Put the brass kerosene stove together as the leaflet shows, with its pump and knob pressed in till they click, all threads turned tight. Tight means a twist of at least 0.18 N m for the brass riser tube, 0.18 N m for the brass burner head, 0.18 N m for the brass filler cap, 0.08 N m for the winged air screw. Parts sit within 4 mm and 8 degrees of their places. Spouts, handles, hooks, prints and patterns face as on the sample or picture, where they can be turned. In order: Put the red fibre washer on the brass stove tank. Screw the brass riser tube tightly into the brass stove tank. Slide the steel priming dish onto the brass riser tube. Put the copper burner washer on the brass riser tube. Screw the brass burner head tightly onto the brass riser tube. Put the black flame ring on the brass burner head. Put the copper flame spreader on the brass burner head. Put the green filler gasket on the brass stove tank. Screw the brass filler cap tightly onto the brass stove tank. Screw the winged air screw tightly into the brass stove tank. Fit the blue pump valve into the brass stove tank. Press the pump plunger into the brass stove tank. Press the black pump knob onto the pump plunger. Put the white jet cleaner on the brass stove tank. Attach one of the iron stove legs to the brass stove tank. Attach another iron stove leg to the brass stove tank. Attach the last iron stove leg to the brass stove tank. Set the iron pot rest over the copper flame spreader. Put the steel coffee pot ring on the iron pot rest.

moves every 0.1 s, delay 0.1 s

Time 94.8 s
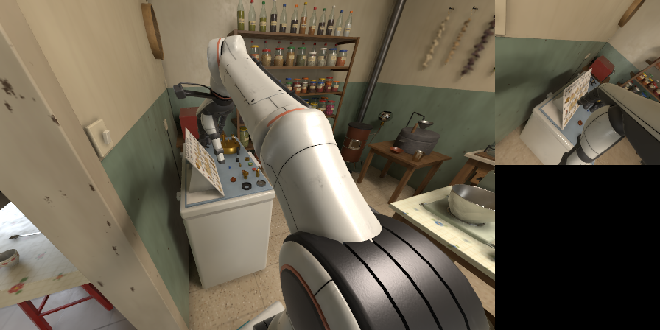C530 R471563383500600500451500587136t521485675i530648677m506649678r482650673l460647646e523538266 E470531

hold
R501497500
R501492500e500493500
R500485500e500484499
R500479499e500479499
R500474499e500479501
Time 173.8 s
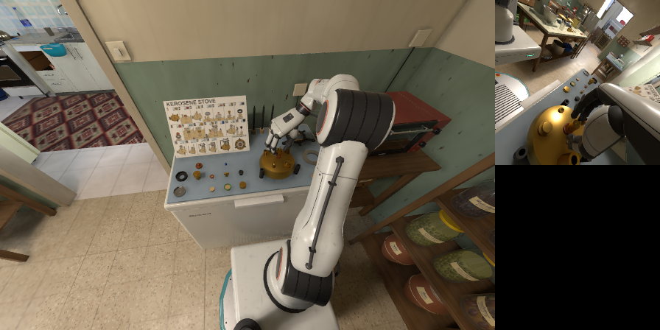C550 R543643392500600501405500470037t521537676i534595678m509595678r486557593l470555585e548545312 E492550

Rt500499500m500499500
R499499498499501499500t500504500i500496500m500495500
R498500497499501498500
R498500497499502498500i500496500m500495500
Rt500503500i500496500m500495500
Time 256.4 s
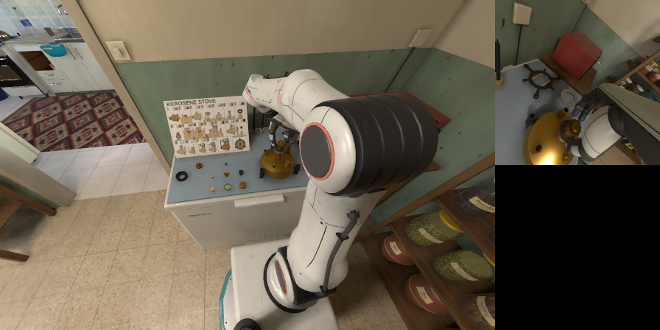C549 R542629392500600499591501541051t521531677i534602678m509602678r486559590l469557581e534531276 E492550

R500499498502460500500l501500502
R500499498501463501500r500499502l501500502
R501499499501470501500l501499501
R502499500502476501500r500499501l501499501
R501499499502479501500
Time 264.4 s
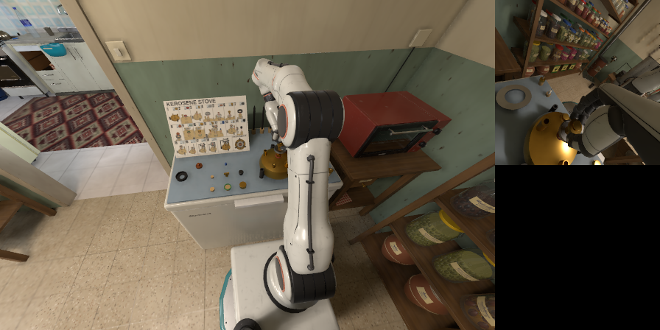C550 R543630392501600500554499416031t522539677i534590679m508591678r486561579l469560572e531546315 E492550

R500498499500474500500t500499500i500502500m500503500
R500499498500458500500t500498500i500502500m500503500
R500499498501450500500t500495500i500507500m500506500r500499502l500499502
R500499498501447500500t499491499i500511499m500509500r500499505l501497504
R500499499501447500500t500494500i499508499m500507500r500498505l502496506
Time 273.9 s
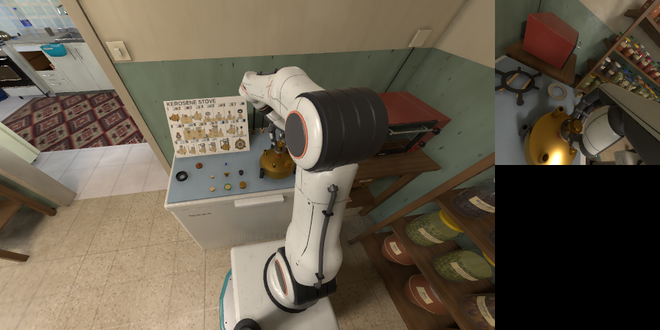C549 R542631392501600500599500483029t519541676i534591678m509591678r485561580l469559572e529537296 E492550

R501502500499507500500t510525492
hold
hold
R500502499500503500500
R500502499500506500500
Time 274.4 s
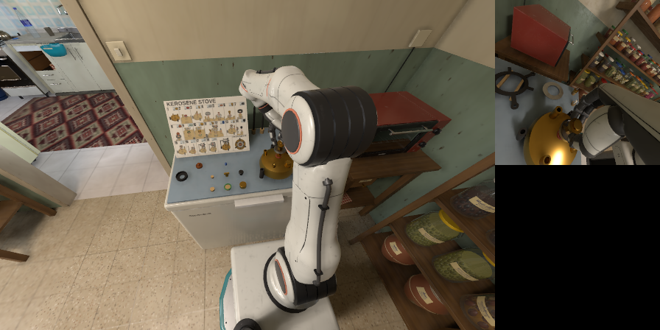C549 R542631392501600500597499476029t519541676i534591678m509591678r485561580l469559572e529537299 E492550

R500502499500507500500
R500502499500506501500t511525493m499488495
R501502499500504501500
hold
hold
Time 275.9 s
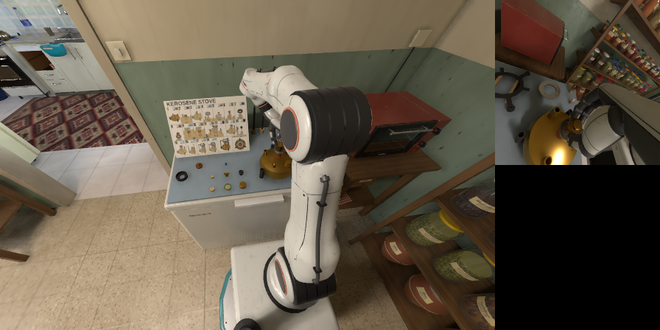C549 R542631392500600500597500475030t522540676i534592678m509591678r485561580l469559572e529537298 E492550

R500489500500493500500t498499500i500501500m500502500
R498480499501497500500t499498500i500502500m500502500
R490473498501496500500t500495500i500505500m500506500r500499502l500499502
R479474496500492500500t501489500i500511500m500512500r500500505
R465483494500488500500t501485500i500515500m500516500r500499506l501497507
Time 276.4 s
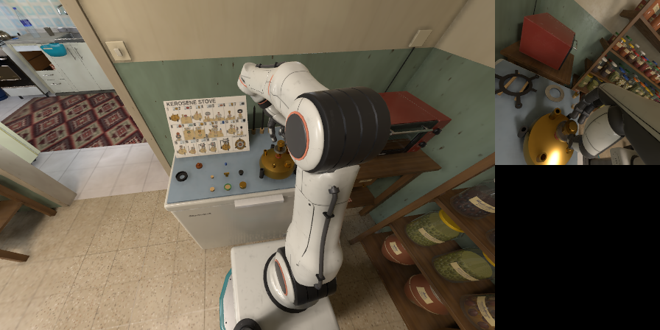C550 R539622392501600500599499487039t520536677i534597678m509596678r485561581l469559573e529535292 E492550

R454495493500486500500t501486500i500514500m500515500r501495507l501499504
R449504493500485500500r500497508l501498508
R450509493500485501500
R451513493500484502500r500501504l501499506
R452517492500485502500r500500503l501500502
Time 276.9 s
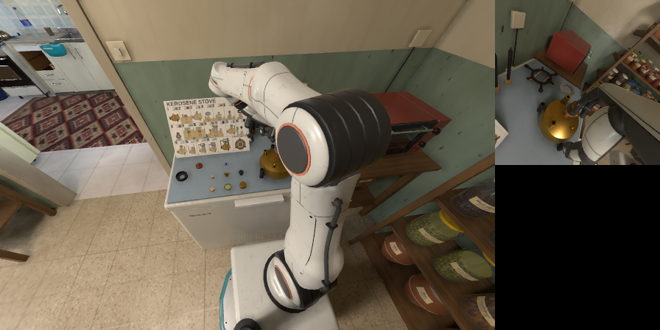C549 R514621389501600500599499514071t521520677i534612678m509613678r486558592l469556582e524534288 E492550

R452518492500485501500l501500502
R452518493500485501500
R453519493500485502500
R452520493500484502500
R452519494500484501500
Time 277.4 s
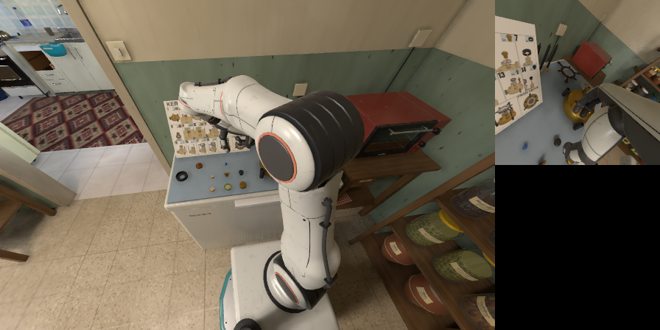C549 R487632386501600500591499541072t521520677i534613678m509613678r486557594l470556585e517536289 E492550

R452518494500485501500
R453518494500485502500
R452519493500484502500
R452519493500485502500
R452518493500485502500
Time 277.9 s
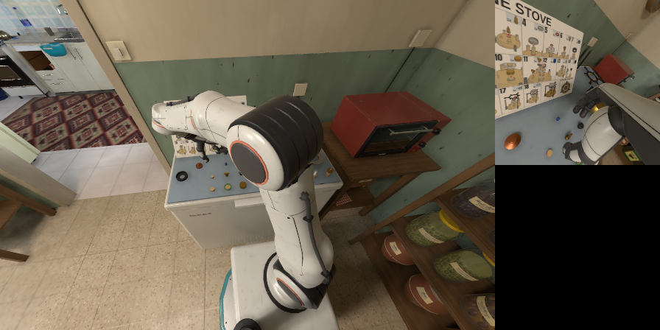C549 R460642383501600500575500566072t521520677i534613678m509613678r486557594l470556585e507540292 E492550

R453518494500485502500
R453518494500484502500
R452519494500484502500
R453518494500485502500
R457516494500487502500
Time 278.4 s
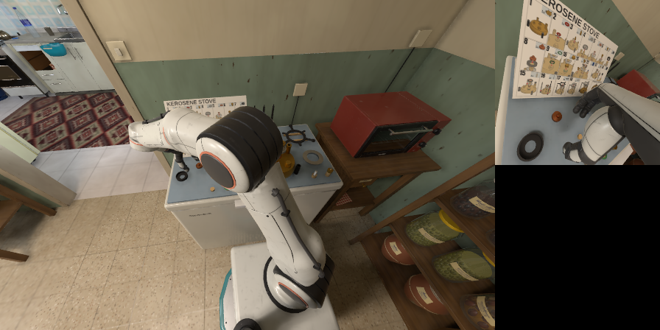C549 R434652380501600499553500585072t521520677i534613678m509613678r486557594l470556585e496546294 E492550

R463515495501488502500
R474516497501491501500
R484517498500495501500
R492514499
R498510499
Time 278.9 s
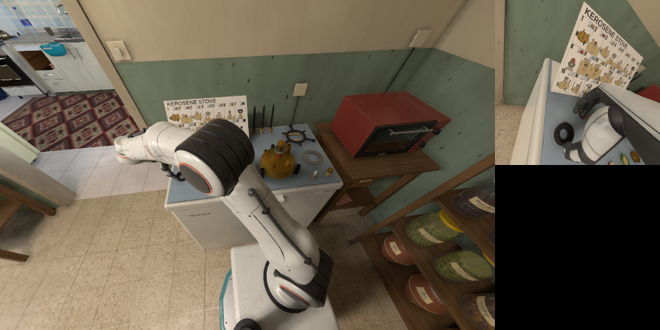C549 R418661378501600499539501592072t521520677i534613678m509613678r486557594l470556585e489551296 E492550

R501505500
hold
hold
R501499499
hold
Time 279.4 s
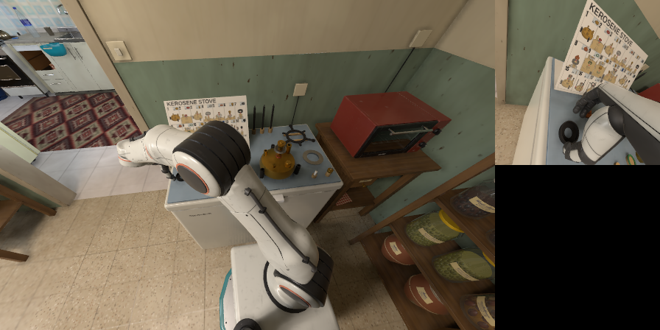C549 R418663378500600499539501592072t521520677i534613678m509613678r486557594l470556585e488551296 E492550

hold
hold
hold
R502499500
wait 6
R502500499
R502502497501499500500
R501504496
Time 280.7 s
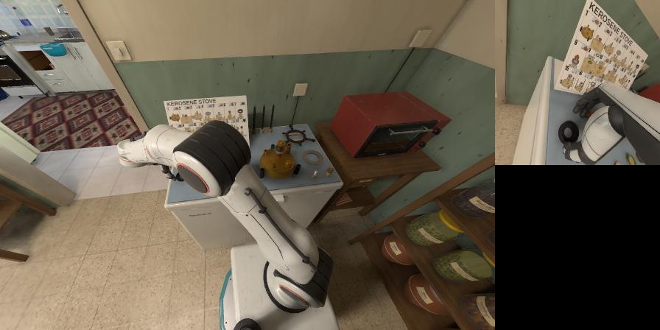C549 R418664378500600500539500592072t521520677i534613678m509613678r486557594l470556585e488551296 E492550

R501504496
R501504497500499500500
R501504498
R501504499
R501505499
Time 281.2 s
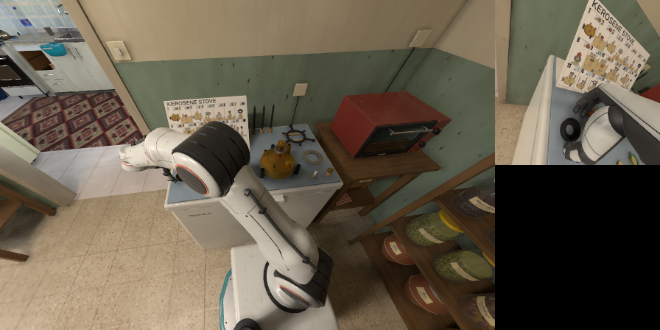C549 R418667377500600500537500593072t521520677i534613678m509613678r486557594l470556585e488552296 E492550

R501505499
R501504500
R501504500
R501504500
R501505499
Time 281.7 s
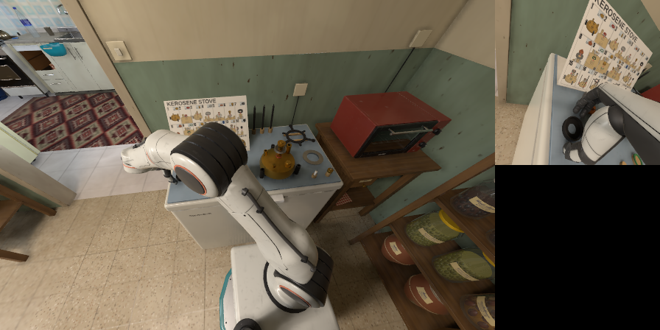C549 R418670377500600500537500593072t521520677i534613678m509613678r486557594l470556585e487553297 E492550

R502505499
R501499499
hold
hold
hold
hold
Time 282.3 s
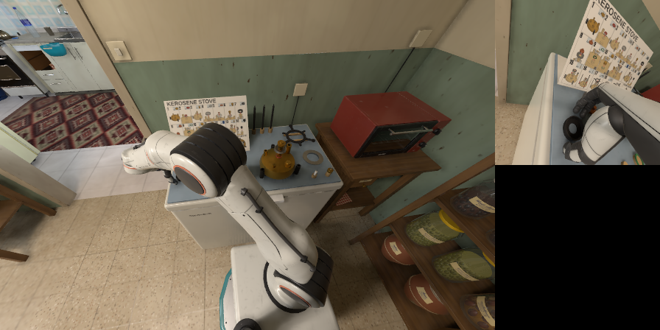C549 R418670377500600500537500593072t521520677i534613678m509614678r486557594l470556585e487553297 E492550

hold
R502499499t500502500i500498500m500498500
Rt500505500i500495500m500495500
hold
Rt500505500i500495500m500495500
Rt500504500i500495500m500495500
Rt500504500i500495500m500495500
Rt500504500i500495500m500495500
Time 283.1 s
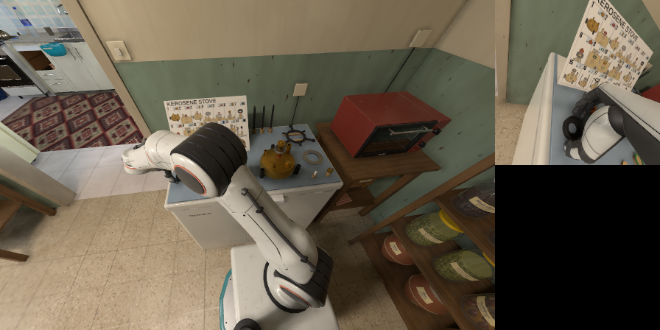C549 R418670377500600500537500593059t521526677i534606678m509606678r486557594l470556585e487553297 E492550

Rt500504500i500495500m500495500
Rt500505500i500495500m500495500
Rt500500499i500495500m501500500
Rt500502500i499499500m500499500
Rt500506499i499498499m500498499r500500498l500500498
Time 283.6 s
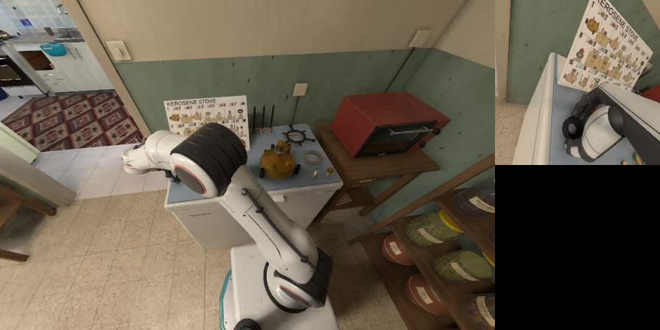C549 R418670377500600500537500593053t521527677i534601678m509602678r486557594l470556585e487553297 E492550

Rt501511499i499497499m500495499r500500496l501500496
Rt501512498i499496499r500500496
Ri500495499r500500496l501501496
Rm500495498r500500496l501501496
Rr500500496
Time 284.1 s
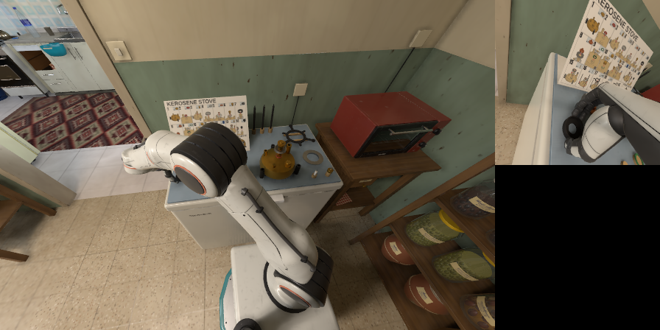C549 R418670377500600500537500593051t521529677i534601678m509601678r486557589l470556580e487553297 E492550

Rr500501496l500501497
Rr500501496l500501497
R501498499
R503490500r500501496l500501497
R508480500
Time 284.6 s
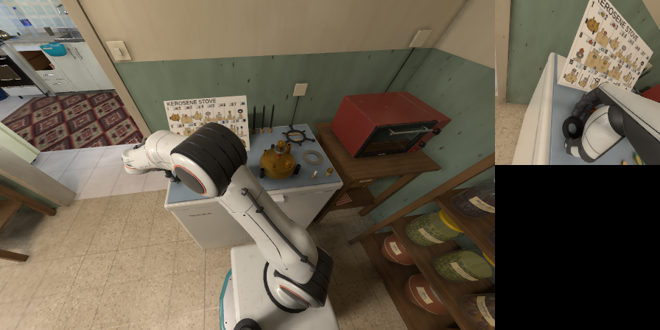C549 R418670377500600500537500593051t521529676i534601678m509601678r486558584l470558575e487552297 E492550

R520474502501502501500
R532473503500503500500r499502498l500501498
R543474505500504500500
R550476506500504500500
R553478506500504500500
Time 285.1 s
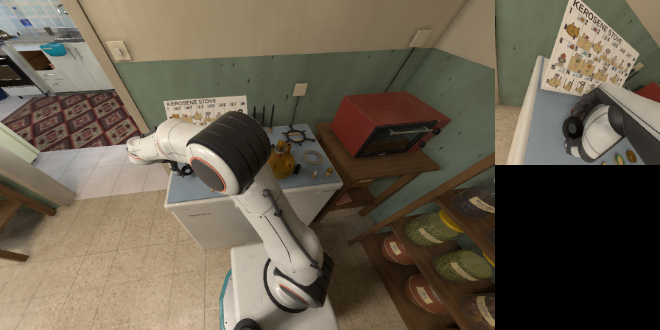C549 R434657379499600501542500591051t521529676i534601678m509601678r486560580l469559572e502542292 E492550

R552479506500505499500
R552479507500505499500
R552479507500504499500
R553479506500504499500
R553479506500505498500
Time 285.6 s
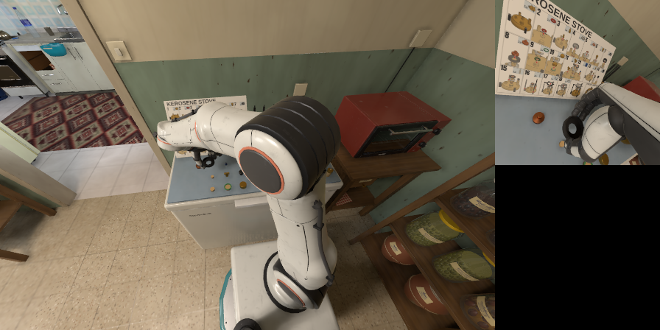C549 R461646382498600501548500587051t521529676i534601678m509601678r486560580l469559572e518534284 E492550

R553478506500505498500
R553478507500504499500
R552479507500504499500
R552479507500505499500
R552479506500505499500
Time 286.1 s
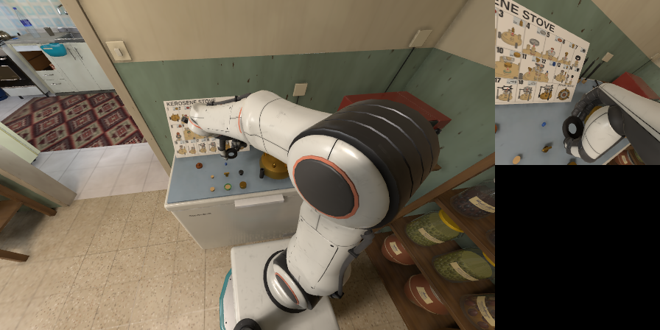C549 R489634386499600501555500583051t521529676i534601678m509601677r486560580l469559572e531531274 E492550

R553478506500505499500
R552479506500504499500
R552479507500504499500
R552480507500504498500
R552481507500505498500
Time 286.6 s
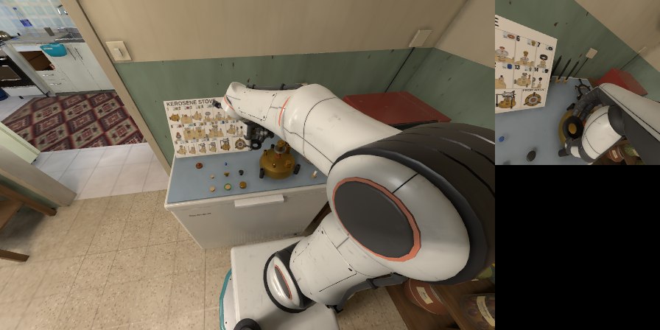C549 R517623389498600500562501579051t521529676i534601678m509601677r486560580l469559572e536531265 E492550

R549485506500505499500
R544489506500504499500
R535497505
R525504504501502499500
R513509502
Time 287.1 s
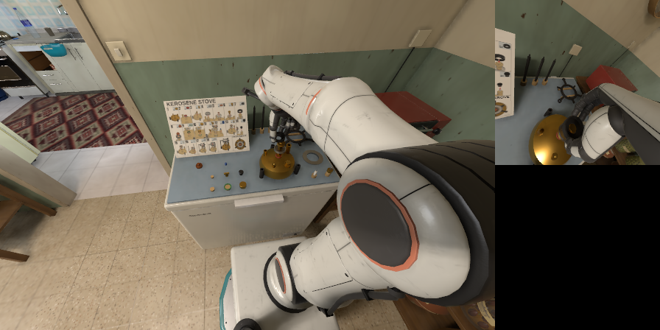C549 R540618392499600500567501575051t521529676i534601678m509601677r486560580l469559572e536531264 E492550

R504510500
R500507500
R500502500
R501500499500500499500
hold
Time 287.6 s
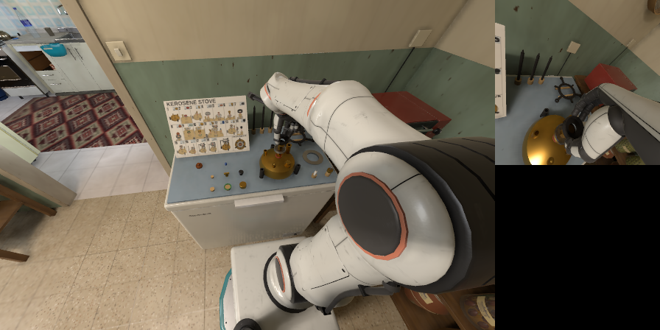C549 R542622392499600501567500574051t521529676i534601678m509601678r486560580l469559572e536531264 E492550

R500499500
hold
hold
R499501500
hold
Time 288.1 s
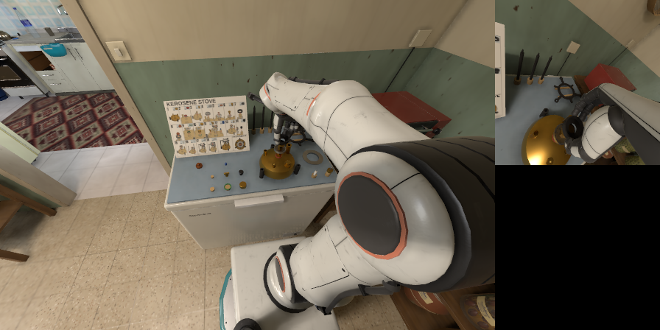C549 R542622393500600500567500574051t521529676i534601678m509601677r486560580l469559572e536531265 E492550

R499503500
R500505499
R500506499
R500505499
R500504500
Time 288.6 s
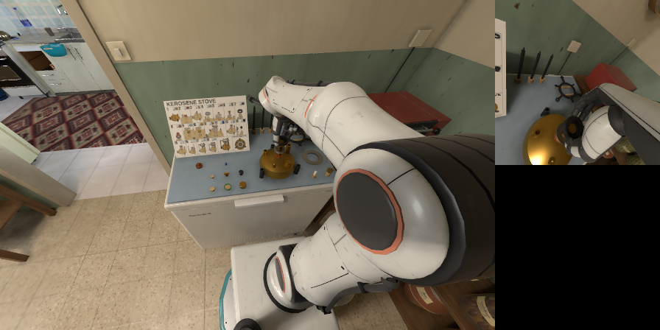C549 R542625392500600500567500574051t521529676i534601678m509601677r486560580l469559572e536531266 E492550

R501503500
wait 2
Rt500509499m500496500r500501499
Rt500504500i500498500m500498500
Rt500499500i500501500m500501500r500499500
Rt500499500r500499500
Rt500498500i500502500m500502500
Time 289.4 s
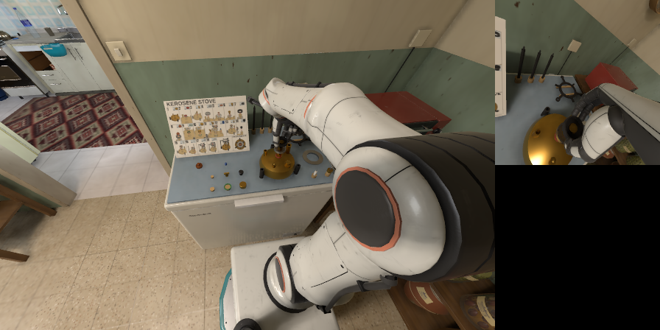C549 R542625393500600500567500574054t521527677i534602678m509602678r486560580l469559572e536531266 E492550

Rt500498500i500503500m500502500
Rt500496500i500505500m500505500r500500501l500500501
Rt500494500i500508500m500508500r500500505l500499502
Rt500496500i499507500r500499505l501497507
Rr500498510l502496507
